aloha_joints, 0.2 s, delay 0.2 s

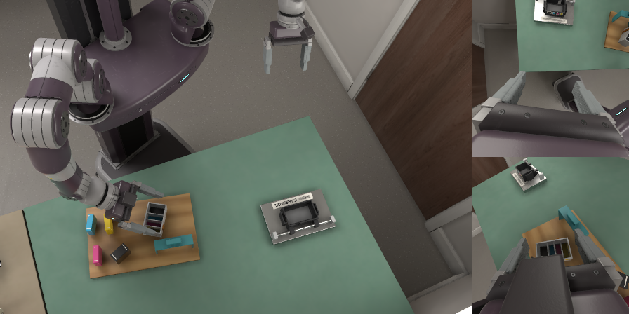R joints 45 21 46 116 -79 -55 -4, 373 -251 100, 66 48 -58, 59 -81 0, 94. L joints 30 0 -1 135 37 42 89, 358 255 281, 35 -26 -90, -58 -82 1, 94. Torso joints 752. Base. Camera 690 -420 1234, -22 36 -91, 71 69 10
[0.517, 0.003, -0.025, 2.350, 0.639, 0.730, 1.546, 1.00, 0.794, 0.368, 0.804, 2.028, -1.382, -0.958, -0.075, 1.00, 0.752, 0.000, 0.000, 0.000]

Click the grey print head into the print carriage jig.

[0.516, 0.003, -0.025, 2.350, 0.638, 0.730, 1.548, 1.00, 0.797, 0.411, 0.814, 1.989, -1.392, -0.968, -0.092, 1.00, 0.752, 0.000, 0.000, 0.001]
